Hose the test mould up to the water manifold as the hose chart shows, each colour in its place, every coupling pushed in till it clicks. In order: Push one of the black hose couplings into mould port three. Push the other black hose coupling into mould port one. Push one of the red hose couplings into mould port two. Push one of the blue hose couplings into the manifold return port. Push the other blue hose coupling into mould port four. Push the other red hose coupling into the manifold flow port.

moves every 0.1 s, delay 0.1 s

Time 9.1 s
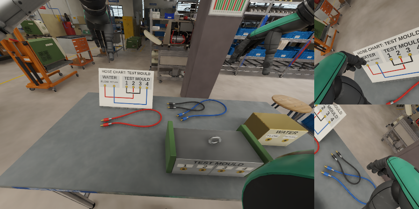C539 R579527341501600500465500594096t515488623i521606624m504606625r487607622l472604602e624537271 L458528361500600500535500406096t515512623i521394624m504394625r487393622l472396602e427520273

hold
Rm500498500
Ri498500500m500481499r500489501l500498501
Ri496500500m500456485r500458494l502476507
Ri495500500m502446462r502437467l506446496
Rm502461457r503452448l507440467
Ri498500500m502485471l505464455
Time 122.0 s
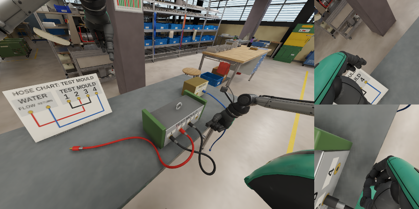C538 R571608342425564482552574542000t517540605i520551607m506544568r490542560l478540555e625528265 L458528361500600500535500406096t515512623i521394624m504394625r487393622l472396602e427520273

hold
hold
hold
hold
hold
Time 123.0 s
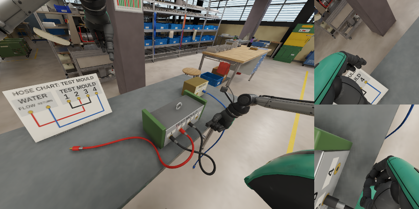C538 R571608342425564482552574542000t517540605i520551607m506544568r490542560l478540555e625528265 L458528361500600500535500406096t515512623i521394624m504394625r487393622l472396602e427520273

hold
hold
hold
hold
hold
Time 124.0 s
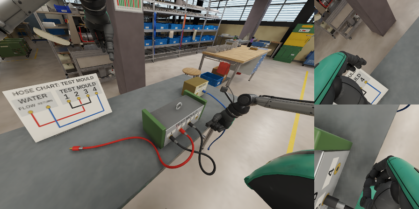C538 R571608342425564482552574542000t517540605i520551607m506544568r490542560l478540555e625528265 L458528361500600500535500406096t515512623i521394624m504394625r487393622l472396602e427520273

hold
hold
hold
hold
hold
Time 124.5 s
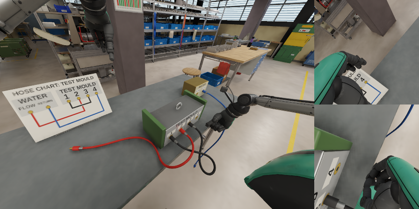C538 R571608342425564482552574542000t517540605i520551607m506544568r490542560l478540555e625528265 L458528361500600500535500406096t515512623i521394624m504394625r487393622l472396602e427520273

hold
hold
hold
hold
hold
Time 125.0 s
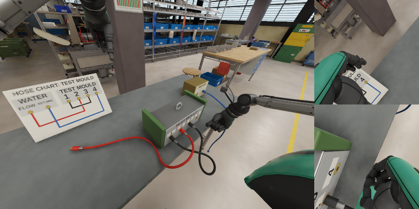C538 R571608342425564482552574542000t517540605i520551607m506544568r490542560l478540555e625528265 L458528361500600500535500406096t515512623i521394624m504394625r487393622l472396602e427520273

hold
hold
hold
hold
hold
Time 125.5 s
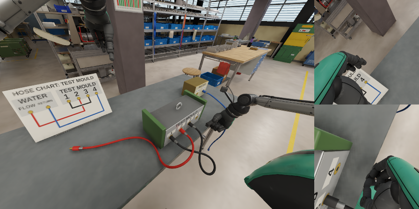C538 R571608342425564482552574542000t517540605i520551607m506544568r490542560l478540555e625528265 L458528361500600500535500406096t515512623i521394624m504394625r487393622l472396602e427520273

hold
hold
hold
hold
hold
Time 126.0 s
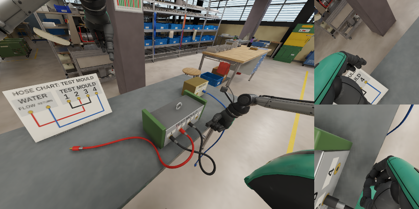C538 R571608342425564482552574542000t517540605i520551607m506544568r490542560l478540555e625528265 L458528361500600500535500406096t515512623i521394624m504394625r487393622l472396602e427520273

hold
hold
hold
hold
hold
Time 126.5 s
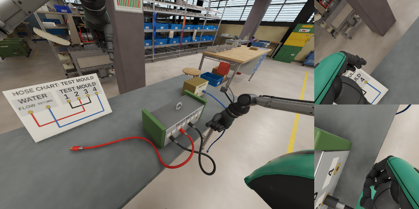C538 R571608342425564482552574542000t517540605i520551607m506544568r490542560l478540555e625528265 L458528361500600500535500406096t515512623i521394624m504394625r487393622l472396602e427520273

hold
hold
hold
hold
hold
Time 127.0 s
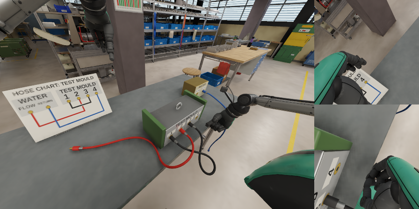C538 R571608342425564482552574542000t517540605i520551607m506544568r490542560l478540555e625528265 L458528361500600500535500406096t515512623i521394624m504394625r487393622l472396602e427520273

hold
hold
hold
hold
hold
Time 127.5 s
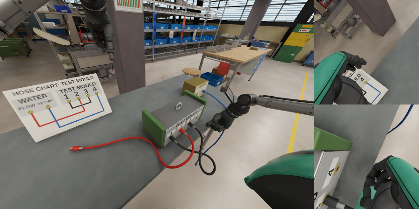C538 R571608342425564482552574542000t517540605i520551607m506544568r490542560l478540555e625528265 L458528361500600500535500406096t515512623i521394624m504394625r487393622l472396602e427520273

hold
hold
hold
hold
hold
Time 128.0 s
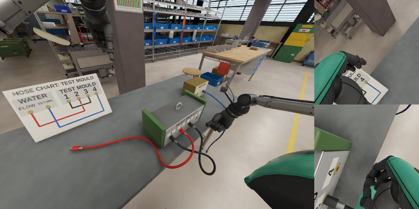C538 R571608342425564482552574542000t517540605i520551607m506544568r490542560l478540555e625528265 L458528361500600500535500406096t515512623i521394624m504394625r487393622l472396602e427520273

hold
hold
hold
hold
hold
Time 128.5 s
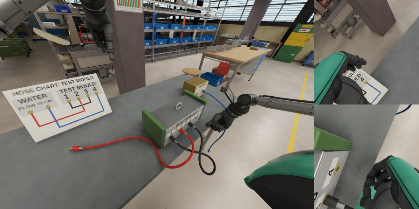C538 R571608342425564482552574542000t517540605i520551607m506544568r490542560l478540555e625528265 L458528361500600500535500406096t515512623i521394624m504394625r487393622l472396602e427520273

hold
hold
hold
hold
hold
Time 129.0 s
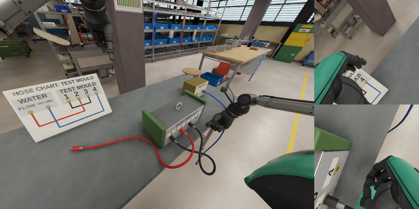C538 R571608342425564482552574542000t517540605i520551607m506544568r490542560l478540555e625528265 L458528361500600500535500406096t515512623i521394624m504394625r487393622l472396602e427520273

hold
hold
hold
hold
hold
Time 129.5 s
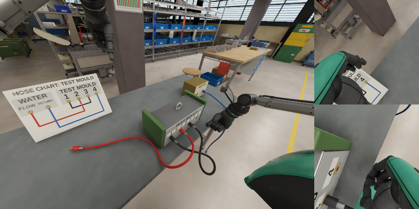C538 R571608342425564482552574542000t517540605i520551607m506544568r490542560l478540555e625528265 L458528361500600500535500406096t515512623i521394624m504394625r487393622l472396602e427520273

hold
hold
hold
hold
hold
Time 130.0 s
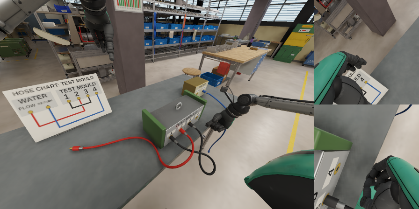C538 R571608342425564482552574542000t517540605i520551607m506544568r490542560l478540555e625528265 L458528361500600500535500406096t515512623i521394624m504394625r487393622l472396602e427520273

hold
hold
hold
hold
hold
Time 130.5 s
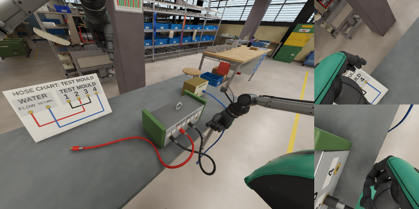C538 R571608342425564482552574542000t517540605i520551607m506544568r490542560l478540555e625528265 L458528361500600500535500406096t515512623i521394624m504394625r487393622l472396602e427520273

hold
hold
hold
hold
hold
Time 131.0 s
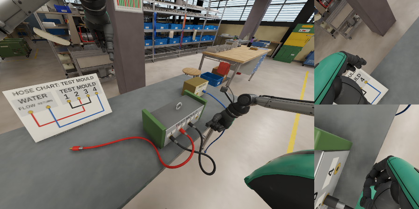C538 R571608342425564482552574542000t517540605i520551607m506544568r490542560l478540555e625528265 L458528361500600500535500406096t515512623i521394624m504394625r487393622l472396602e427520273

hold
hold
hold
hold
hold
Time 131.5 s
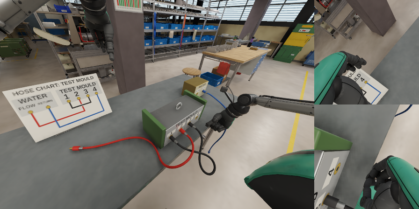C538 R571608342425564482552574542000t517540605i520551607m506544568r490542560l478540555e625528265 L458528361500600500535500406096t515512623i521394624m504394625r487393622l472396602e427520273

hold
hold
hold
hold
hold
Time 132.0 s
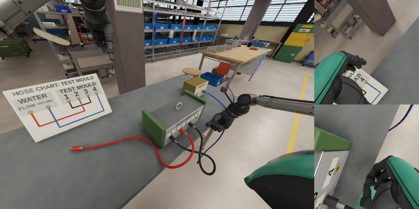C538 R571608342425564482552574542000t517540605i520551607m506544568r490542560l478540555e625528265 L458528361500600500535500406096t515512623i521394624m504394625r487393622l472396602e427520273

hold
hold
hold
hold
hold
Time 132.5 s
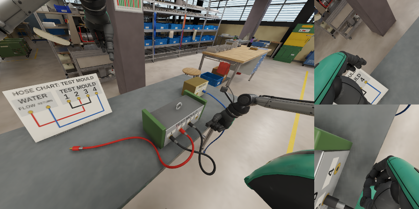C538 R571608342425564482552574542000t517540605i520551607m506544568r490542560l478540555e625528265 L458528361500600500535500406096t515512623i521394624m504394625r487393622l472396602e427520273

hold
hold
hold
hold
hold
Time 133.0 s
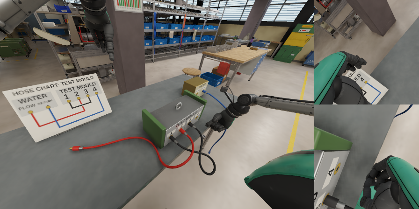C538 R571608342425564482552574542000t517540605i520551607m506544568r490542560l478540555e625528265 L458528361500600500535500406096t515512623i521394624m504394625r487393622l472396602e427520273

Ri500498499
hold
hold
hold
hold
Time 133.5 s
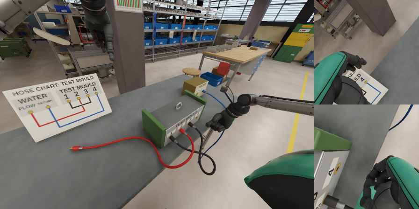C538 R571608342425564482552574542000t517540605i520551607m506544568r490542560l478540555e625528265 L458528361500600500535500406096t515512623i521394624m504394625r487393622l472396602e427520273

hold
hold
hold
Ri500499499
hold
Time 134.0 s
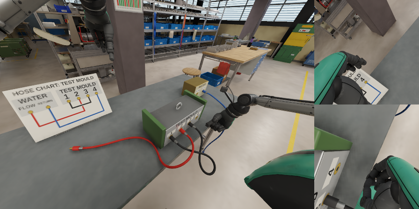C538 R571608342425564482552574542000t517540605i520551607m506544568r490542560l478540555e625528265 L458528361500600500535500406096t515512623i521394624m504394625r487393622l472396602e427520273

hold
hold
hold
hold
hold
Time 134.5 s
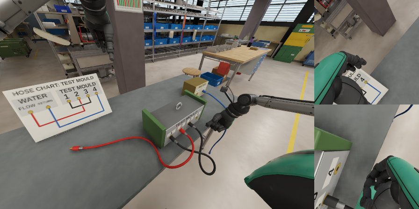C538 R571608342425564482552574542000t517540605i519551607m506544568r490542560l478540555e625528265 L458528361500600500535500406096t515512623i521394624m504394625r487393622l472396602e427520273

hold
hold
hold
hold
hold
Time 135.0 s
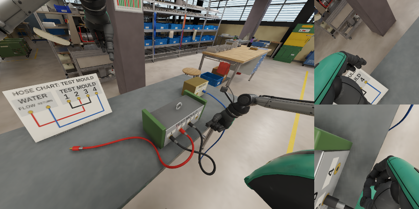C538 R571608342425564482552574542000t517540605i519551607m506544568r490542560l478540555e625528265 L458528361500600500535500406096t515512623i521394624m504394625r487393622l472396602e427520273

hold
hold
hold
hold
hold
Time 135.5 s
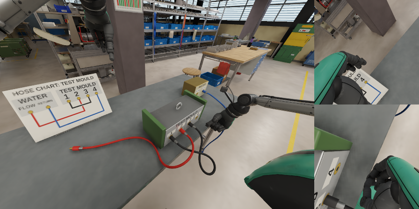C538 R571608342425564482552574542000t517540605i519551607m506544568r490542560l478540555e625528265 L458528361500600500535500406096t515512623i521394624m504394625r487393622l472396602e427520273

hold
hold
hold
hold
hold
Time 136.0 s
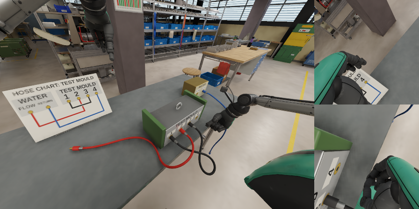C538 R571608342425564482552574542000t517540605i519551607m506544568r490542560l478540555e625528265 L458528361500600500535500406096t515512623i521394624m504394625r487393622l472396602e427520273

hold
hold
hold
hold
hold
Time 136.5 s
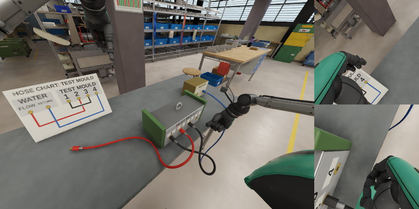C538 R571608342425564482552574542000t517540605i519551607m506544568r490542560l478540555e625528265 L458528361500600500535500406096t515512623i521394624m504394625r487393622l472396602e427520273

hold
hold
hold
hold
hold
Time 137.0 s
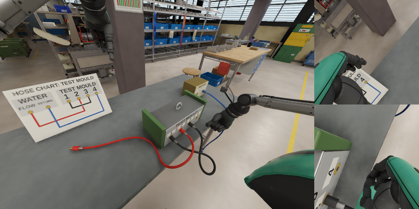C538 R571608342425564482552574542000t517540605i519551607m506544568r490542560l478540555e625528265 L458528361500600500535500406096t515512623i521394624m504394625r487393622l472396602e427520273

hold
hold
hold
hold
hold
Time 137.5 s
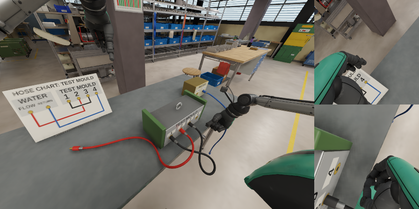C538 R571608342425564482552574542000t517540605i519551607m506544568r490542560l478540555e625528265 L458528361500600500535500406096t515512623i521394624m504394625r487393622l472396602e427520273

hold
hold
hold
hold
hold
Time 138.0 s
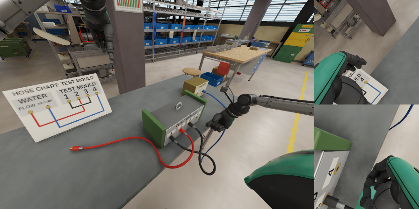C538 R571608342425564482552574542000t517540605i519551607m506544568r490542560l478540555e625528265 L458528361500600500535500406096t515512623i521394624m504394625r487393622l472396602e427520273

hold
hold
hold
hold
hold
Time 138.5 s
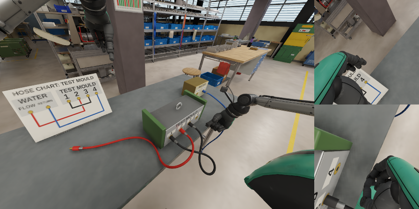C538 R571608342425564482552574542000t517540605i519551607m506544568r490542560l478540555e625528265 L458528361500600500535500406096t515512623i521394624m504394625r487393622l472396602e427520273

hold
hold
hold
hold
hold
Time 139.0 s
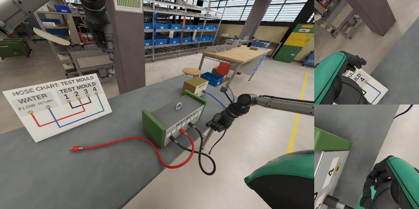C538 R571608342425564482552574542000t517540605i519551607m506544568r490542560l478540555e625528265 L458528361500600500535500406096t515512623i521394624m504394625r487393622l472396602e427520273

hold
hold
hold
hold
hold
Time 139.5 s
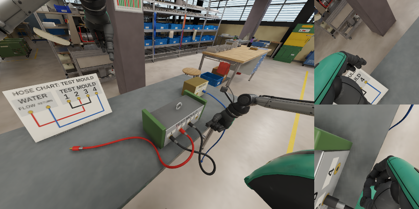C538 R571608342425564482552574542000t517540605i519551607m506544568r490542560l478540555e625528265 L458528361500600500535500406096t515512623i521394624m504394625r487393622l472396602e427520273

hold
hold
hold
hold
hold
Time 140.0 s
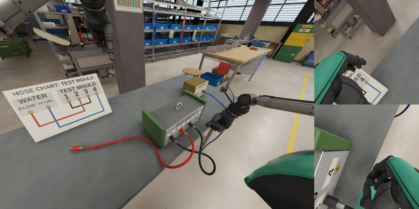C538 R571608342425564482552574542000t517540605i519551607m506544568r490542560l478540555e625528265 L458528361500600500535500406096t515512623i521394624m504394625r487393622l472396602e427520273

hold
hold
hold
hold
hold
